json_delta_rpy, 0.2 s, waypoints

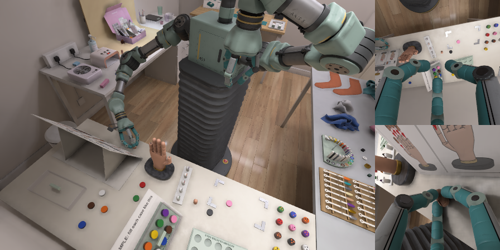R 532 -139 21, 25 78 -57, -18 -55 -82, 11, tips 0 -7 146, 14 7 146, -16 9 146. L 376 251 539, 0 0 -100, -57 82 0, 27, tips 0 22 147, 19 -11 147, -19 -11 146. Base. Camera 839 436 844, -55 -40 -73, -64 77 6

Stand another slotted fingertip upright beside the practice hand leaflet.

{"right": {"position": {"x": 0.1, "y": 0.0, "z": 8.4}, "grip": 0.00, "thumb": {"thumb_x": 0.0, "thumb_y": 2.0, "thumb_z": -1.0}, "index": {"index_x": -5.0, "index_y": -1.0, "index_z": -2.0}, "middle": {"middle_x": 5.1, "middle_y": -2.1, "middle_z": -1.1}}, "left": {"grip": 0.20, "thumb": {"thumb_x": 0.0, "thumb_y": 0.3, "thumb_z": 0.2}, "index": {"index_x": 0.1, "index_y": -0.5, "index_z": 0.1}, "middle": {"middle_x": -0.3, "middle_y": -0.3, "middle_z": 0.1}}, "base": {"forward": 0.1, "left": 0.0, "turn_left": 0.0}}
